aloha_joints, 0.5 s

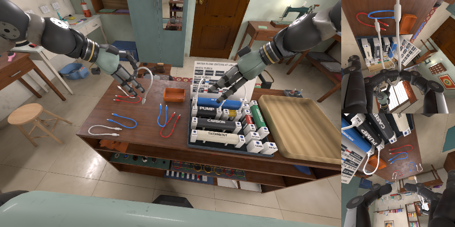R joints 116 57 -95 111 -61 27 3, 543 -142 1180, 20 57 -79, -91 42 7, 24, tips 0 -22 129, 23 102 129, 0 20 131, -23 103 129. L joints 109 71 -85 122 -55 14 -24, 549 178 1205, 46 -60 -65, 88 20 44, 0, tips 0 12 130, 23 -88 141, 0 -5 132, -23 -89 140. Torso joints 754. Base. Head 6 50. Camera 131 8 1475, 63 6 -77, 10 -100 0
[1.899, 1.237, -1.480, 2.128, -0.963, 0.241, -0.422, 0.00, 0.000, 0.012, 0.130, 0.023, -0.088, 0.141, 0.000, -0.005, 0.132, -0.023, -0.089, 0.140, 2.024, 0.997, -1.655, 1.936, -1.072, 0.464, 0.057, 0.19, 0.000, -0.022, 0.129, 0.023, 0.102, 0.129, 0.000, 0.020, 0.131, -0.023, 0.103, 0.129, 0.754, 0.000, 0.000, 0.000, 0.097, 0.881]

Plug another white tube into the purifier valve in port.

[1.862, 1.284, -1.482, 2.109, -0.711, 0.331, -0.152, 0.00, 0.000, 0.003, 0.124, 0.023, -0.089, 0.140, 0.000, 0.009, 0.122, -0.023, -0.090, 0.139, 2.025, 0.996, -1.655, 1.933, -1.073, 0.466, 0.057, 0.19, 0.000, -0.022, 0.129, 0.023, 0.102, 0.129, 0.000, 0.020, 0.131, -0.023, 0.103, 0.128, 0.753, 0.000, 0.000, 0.000, 0.097, 0.881]
